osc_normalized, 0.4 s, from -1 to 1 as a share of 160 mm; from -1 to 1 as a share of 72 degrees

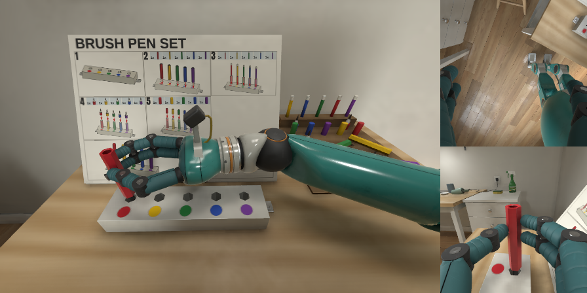R 408 27 109, 27 96 -2, 96 -27 1, 13, tips 0 -14 146, 12 16 146, -12 16 146. L 314 358 418, 0 -1 -100, 1 -100 1, 126, tips 0 75 145, 12 -74 147, -12 -74 147. Base. Head -24 37. Camera 188 -35 277, 73 -33 -60, -41 -91 0

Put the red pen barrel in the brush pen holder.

[0.001, -0.002, -0.121, -0.003, -0.002, 0.010, 0.99, 0.000, 0.000, 0.000, 0.000, 0.000, 0.000, 0.000, 0.000, 0.000, 0.000, 0.000, 0.000, 0.000, 0.000, 0.000, -1.00, 0.000, 0.000, 0.000, 0.000, 0.000, 0.000, 0.000, 0.000, 0.000, 0.000, 0.000, 0.000, 0.000, 0.000]
